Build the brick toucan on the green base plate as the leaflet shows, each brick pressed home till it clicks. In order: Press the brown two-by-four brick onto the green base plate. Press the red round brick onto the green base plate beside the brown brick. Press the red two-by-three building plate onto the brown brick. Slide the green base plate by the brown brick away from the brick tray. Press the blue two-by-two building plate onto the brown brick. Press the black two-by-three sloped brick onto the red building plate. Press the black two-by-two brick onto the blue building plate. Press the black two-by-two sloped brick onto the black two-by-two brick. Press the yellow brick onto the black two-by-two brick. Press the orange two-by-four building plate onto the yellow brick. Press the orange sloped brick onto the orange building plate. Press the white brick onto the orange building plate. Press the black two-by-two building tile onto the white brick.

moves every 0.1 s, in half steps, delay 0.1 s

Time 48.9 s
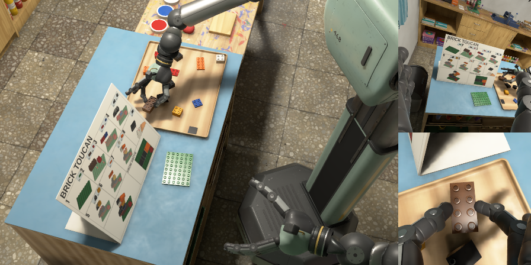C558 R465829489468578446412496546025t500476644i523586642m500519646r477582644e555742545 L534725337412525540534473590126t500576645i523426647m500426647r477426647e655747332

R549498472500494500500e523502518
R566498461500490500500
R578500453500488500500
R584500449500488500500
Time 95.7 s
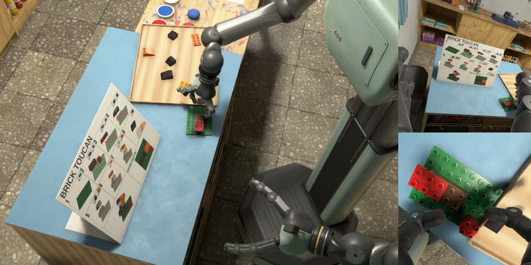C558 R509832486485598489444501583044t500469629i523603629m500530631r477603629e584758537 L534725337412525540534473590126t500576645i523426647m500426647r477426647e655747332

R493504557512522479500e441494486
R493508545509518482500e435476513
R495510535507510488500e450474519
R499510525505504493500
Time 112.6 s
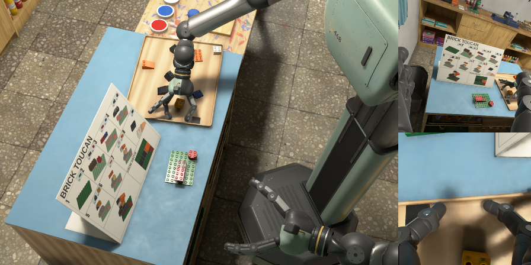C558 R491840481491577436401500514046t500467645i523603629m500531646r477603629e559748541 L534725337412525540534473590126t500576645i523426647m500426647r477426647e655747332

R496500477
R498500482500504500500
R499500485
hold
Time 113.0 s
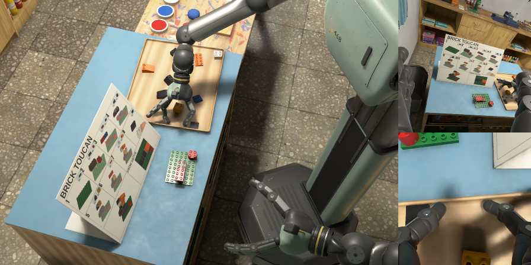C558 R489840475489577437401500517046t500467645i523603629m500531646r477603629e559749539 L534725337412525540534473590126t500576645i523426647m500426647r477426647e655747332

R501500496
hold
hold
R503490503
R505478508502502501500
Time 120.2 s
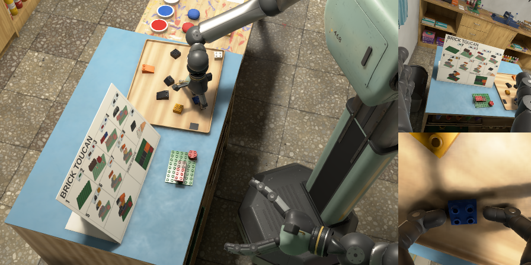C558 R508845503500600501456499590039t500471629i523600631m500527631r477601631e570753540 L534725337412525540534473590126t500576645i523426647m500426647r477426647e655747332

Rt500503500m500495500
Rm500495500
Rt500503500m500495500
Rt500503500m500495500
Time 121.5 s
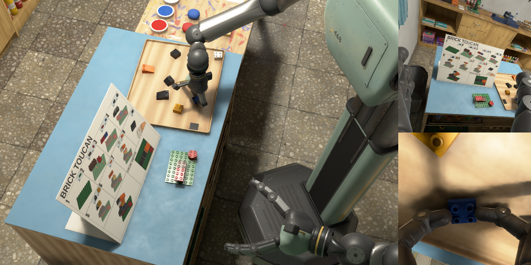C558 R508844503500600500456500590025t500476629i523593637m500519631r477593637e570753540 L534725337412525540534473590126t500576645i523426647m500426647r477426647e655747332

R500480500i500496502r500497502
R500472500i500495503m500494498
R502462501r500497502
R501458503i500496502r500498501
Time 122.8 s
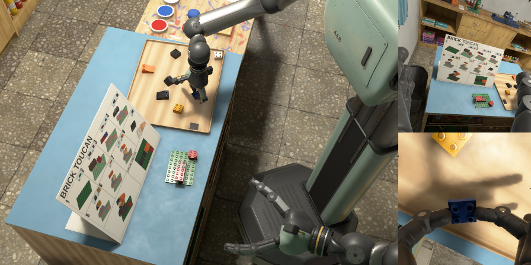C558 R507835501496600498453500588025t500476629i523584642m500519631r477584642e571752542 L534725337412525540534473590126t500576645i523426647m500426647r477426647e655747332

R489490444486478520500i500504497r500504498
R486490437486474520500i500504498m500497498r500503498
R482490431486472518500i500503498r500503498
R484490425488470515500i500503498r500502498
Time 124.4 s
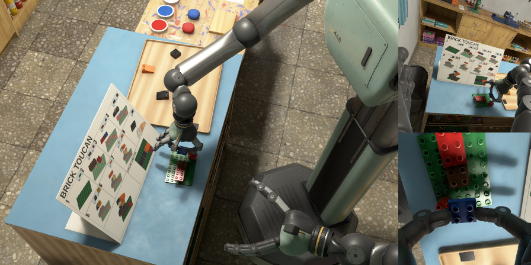C558 R495831436496599490402499522025t500476629i523592637m500519631r477592638e546753501 L534725337412525540534473590126t500576645i523426647m500426647r477426647e655747332

R499512476511492498500
R500514489504496500500
R501510498
hold
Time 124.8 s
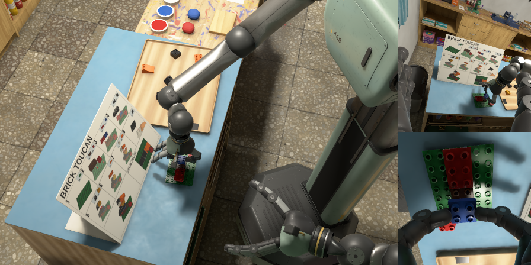C558 R494833430499600500401499514025t500476629i523592637m500519631r477592638e541750490 L534725337412525540534473590126t500576645i523426647m500426647r477426647e655747332

hold
hold
R502510501500498500500t500503499m500496499r500501499
R501520498i500497502m500495498r500499501
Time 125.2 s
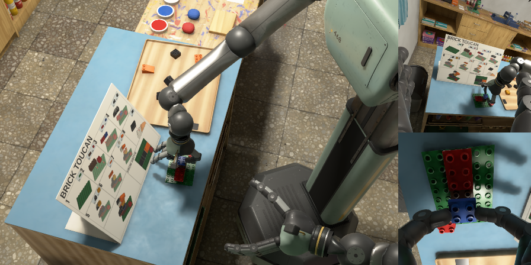C558 R495834430498600500401498514025t500476629i523592637m500519631r477592638e541750490 L534725337412525540534473590126t500576645i523426647m500426647r477426647e655747332

R501518498i500496503r500497502
R502510501t500504498i500496503m500494497r500496503
R501506503i500495503r500498501
R501504503i500494503r500498501
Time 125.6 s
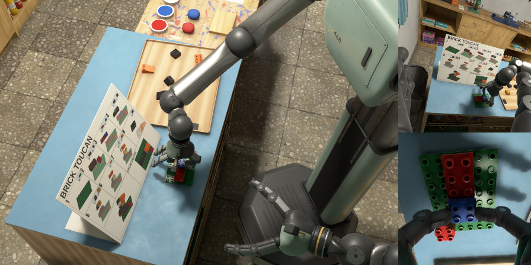C558 R494837429499600500401499513025t500476629i523589639m500519631r477590639e541749489 L534725337412525540534473590126t500576645i523426647m500426647r477426647e655747332

R502504501498500499500
R502504501i500497502r500497502
hold
hold
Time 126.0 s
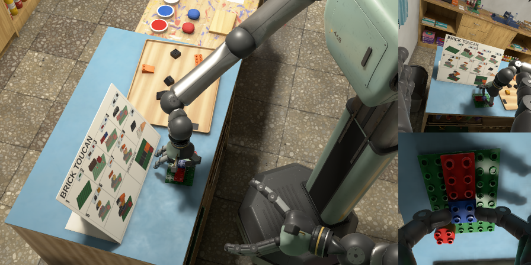C558 R494839429499600499401499513025t500476629i523583642m500519631r477588640e541749489 L534725337412525540534473590126t500576645i523426647m500426647r477426647e655747332

R501508503t500505498m500492497r500499500
R501514503t500508497m500488495
R501520503t500509496i500498501m500487494r500499500
R501522503i500497502r500496502
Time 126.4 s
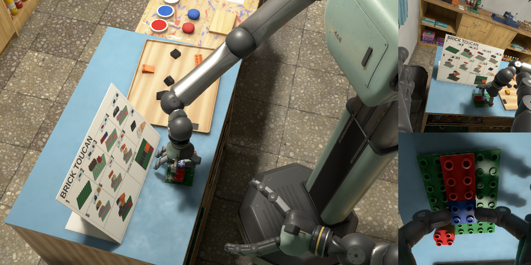C558 R494839429499600499401499513025t500476629i523583643m500519630r477585642e541749489 L534725337412525540534473590126t500576645i523426647m500426647r477426647e655747332

R503520503t500509497i500496502r500494503
hold
R503510503
R503504503i500498500r500497501
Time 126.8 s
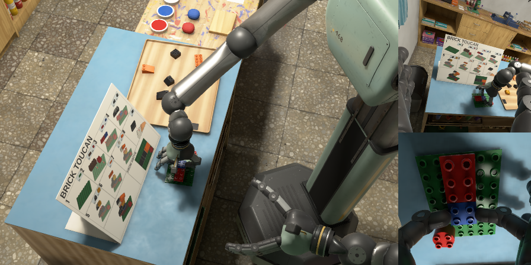C558 R494840429499600499401499513026t500476627i523579645m500519629r477581644e541749488 L535725337412525540534473590126t500576645i523426647m500426647r477426647e655747332

R503502503
hold
hold
R503500503t500507498m500490496
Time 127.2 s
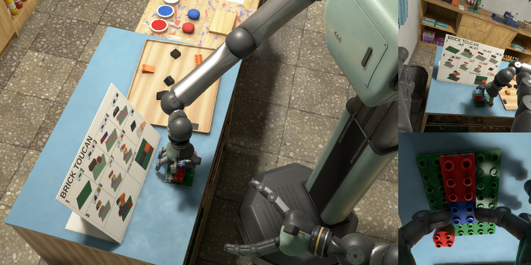C558 R494840429499600499401499513025t500476628i523577645m500519629r477578645e541750489 L534725337412525540534473590126t500576645i523426647m500426647r477426647e655747332

R503498503t500502499m500496499
R501498503t500499500m500500499
R501498503
Rt500498500m500501500
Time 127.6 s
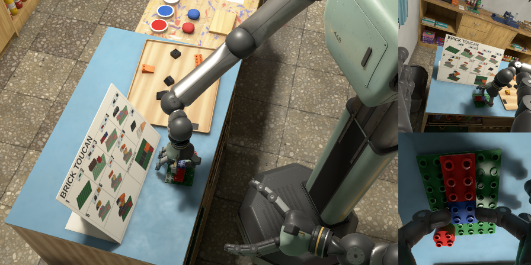C558 R494840429499600499401499513025t500476628i523577645m500519630r477577645e541750489 L534725337412525540534473590126t500576645i523426647m500426647r477426647e655747332

R503496503m500502500
R501490503t500496500i500502499m500504501r500502499
R501484503t500493501i500511494m500509501r500512494e492492499
R501470503t500492502i500519490m500510501r500514492
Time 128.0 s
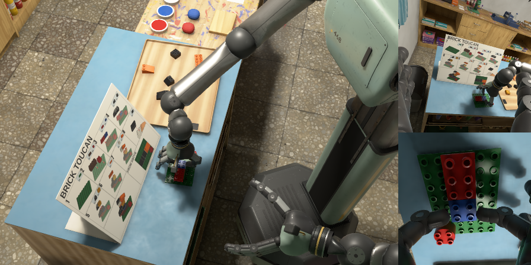C558 R495839429499600499401499513030t500473628i523578644m500521630r477578645e541750489 L534725337412525540534473590126t500576645i523426647m500426647r477426647e655747332

R501458503t500495501r500517490
R502452501i500511492r500515490
R502454501i500507494m500502500r500511492
R499470502i500504497r500506495
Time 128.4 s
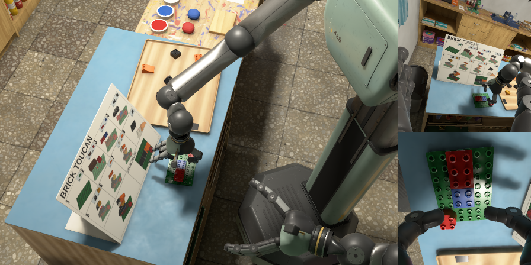C558 R495830429499600499401499513045t500468629i523596635m500530631r477598633e540749490 L534725337412525540534473590126t500576645i523426647m500426647r477426647e655747332

R499488502i500503497
Ri500504497r500502498
R501498503i500504496
Rr500503497
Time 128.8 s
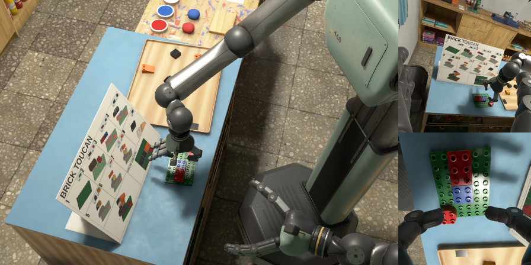C558 R494828429499600499401499513045t500467629i523599632m500531631r477600631e540748489 L534725337412525540534473590126t500576645i523426647m500426647r477426647e655747332

Rt500495505m500506505
Rt500485513m500519514
Rt500467516m500533516
Rt500467512m500536510
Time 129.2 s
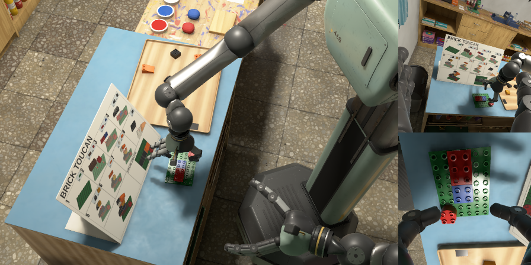C558 R494827429499600499401499513066t500459638i523602629m500543640r477600631e540748489 L534725337412525540534473590126t500576645i523426647m500426647r477426647e655747332

Rt500471504m500524503
Rt500484499m500512500
Rm500503500
hold
R503498503t500501500m500498500r500502498
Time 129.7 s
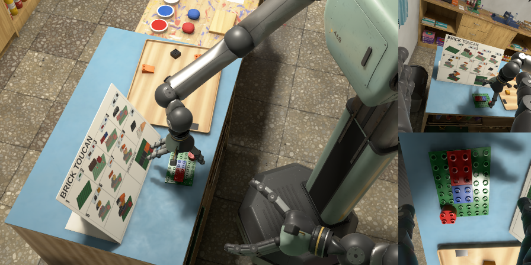C558 R494827429499600499401499513126t500425645i523602629m500574647r477600631e540748489 L534725337412525540534473590126t500576645i523426647m500426647r477426647e655747332

R505498508496502500500t500505500m500495500
R506500517490506503500t500508500m500492500
R509500527483512504500t500510500m500490500
R512498537477516504500t500510499m500489499
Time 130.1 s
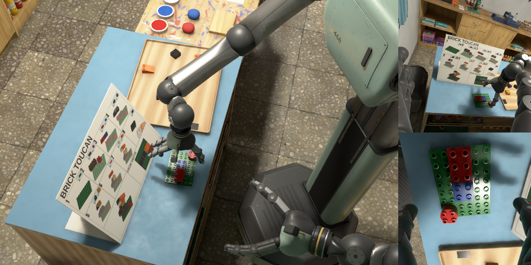C558 R495828431498600495401499516118t500431646i523602629m500567647r477600632e541750492 L534725337412525540534473590126t500576645i523426647m500426647r477426647e655747332

R515498544474520505500t500508499m500490499
R517500551472524506500t500507499m500490499
R516500553471524508500t500506500m500490500
R511500554472524511500t500506500m500489500
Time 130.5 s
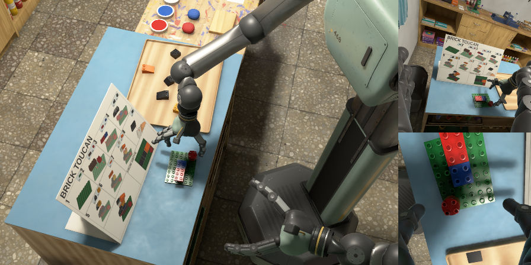C558 R498827439493597479405499530098t500440645i523602629m500556646r477600632e552756511 L534725337412525540534473590126t500576645i523426647m500426647r477426647e655747332

R508500557474526511500t500507500m500488500
R503500559476528512500t500508500m500488500
R496500561478528513500t500509500m500488500
R491500561480530514500t500509500m500489501
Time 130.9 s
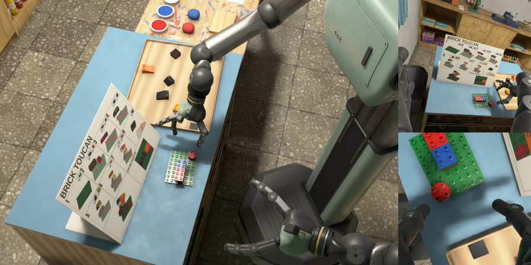C558 R498827452477590462414499550075t500448645i523602629m500541646r477600632e568758530 L534725337412525540534473590126t500576645i523426647m500426647r477426647e655747332

R484500563482532514500t500509500m500495500
R481500561483532515500t500509500m500495500
R478500562486532514500t500509500e552490531
R477500566489534513500t500509500
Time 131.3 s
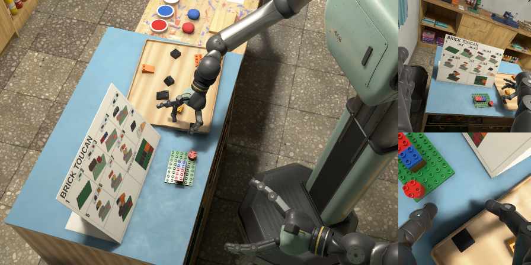C558 R494827465459581458428499569057t500457645i523602629m500533647r477600632e583756541 L534725337412525540534473590126t500576645i523426647m500426647r477426647e655747332

R475498565491536512500t500500499
R475500565495536509500t500507499i500498502m500487497r500502498
R474498567496538505500t500501500i500501500m500499500r500503497
R473498569499538504500t500505500m500502500
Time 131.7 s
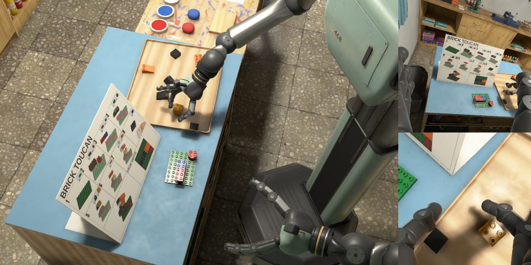C558 R488827480444576467449500586045t500463645i523602630m500526645r477599632e592755544 L534725337412525540534473590126t500576645i523426647m500426647r477426647e655747332

R472498566500538500500e509504493
R471498568501538496500t500503500e499506491
R470498566503536493500e491510486
R471500564502536488500e483510483
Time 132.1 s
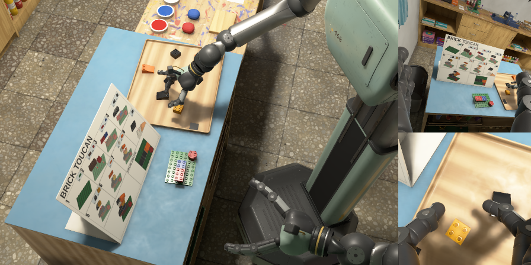C558 R481827495438577483474500597046t500466645i523603629m500530646r477599632e595756542 L534725337412525540534473590126t500576645i523426647m500426647r477426647e655747332

R475498555502532488500
R481500544502524488500
R488508532502516490500
R491512522
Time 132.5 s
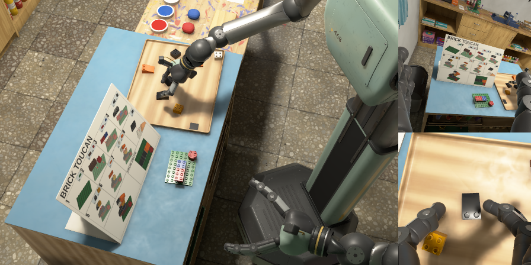C558 R476827506443582497495500600046t500467645i523603629m500531646r477599632e591758539 L534725337412525540534473590126t500576645i523426647m500426647r477426647e655747332

R498510512
hold
hold
hold
R502508501
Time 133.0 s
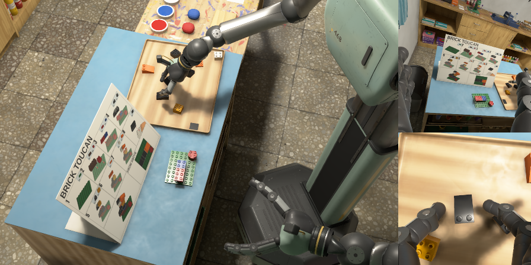C558 R475829508444583498497500600046t500467645i523603629m500531646r477599632e589758538 L534725337412525540534473590126t500576645i523426647m500426647r477426647e655747332

R504518501
R504528500
R504534500500498500500
R504530500e492500499
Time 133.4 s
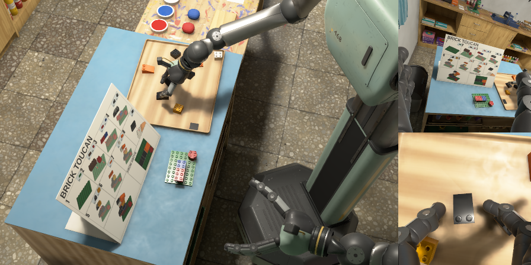C558 R475833508444583498497500600046t500467645i523603629m500531646r477599632e589759537 L534725337412525540534473590126t500576645i523426647m500426647r477426647e655747332

R504526501
R501518503
R502510501
hold
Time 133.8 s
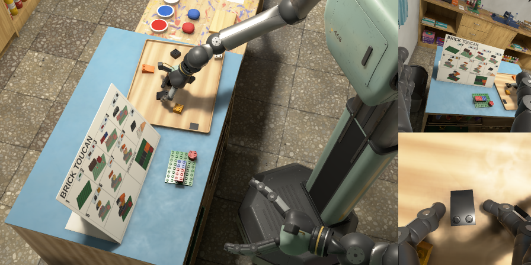C558 R476839508444583498496500600046t500467645i523603629m500531646r477599632e588759536 L534725337412525540534473590126t500576645i523426647m500426647r477426647e655747332

R502500501
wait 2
Rt500503500m500497500
Rt500505500m500496500
hold
Rt500505500m500496501
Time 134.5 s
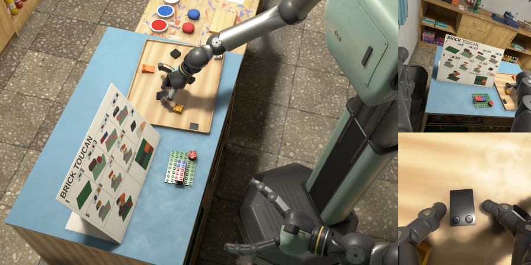C558 R476840508444583498496500600044t500468645i523603629m500530646r477599632e588759536 L534725337412525540534473590126t500576645i523426647m500426647r477426647e655747332

Rt500505500m500496501
Rt500505500m500496500
Rt500505500m500495500
Rt500505500m500494500
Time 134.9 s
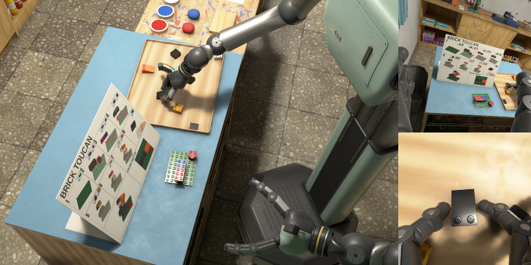C558 R476840508444583498496500600033t500474645i523603629m500524647r477599632e588759536 L534725337412525540534473590126t500576645i523426647m500426647r477426647e655747332

Rt500505500
Rt500504499i500499501m500493498r500503497
R502500501t500512496i500495504m500481493r500501499
Rt500519492i500494505m500470486r500497502
R500496500t500520491i500494505m500469485r500495504
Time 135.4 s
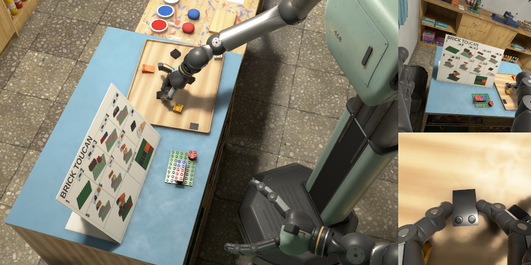C558 R476839508444583498496500600026t500477645i523602630m500521647r477598633e588759536 L534725337412525540534473590126t500576645i523426647m500426647r477426647e655747332

R502490501t500522491i500494505m500468485r500495504
R502480501i500494505r500497502
R502470501t500515495i500493505m500476490r500497502
R502462501t500509498i500493505m500485495r500497502
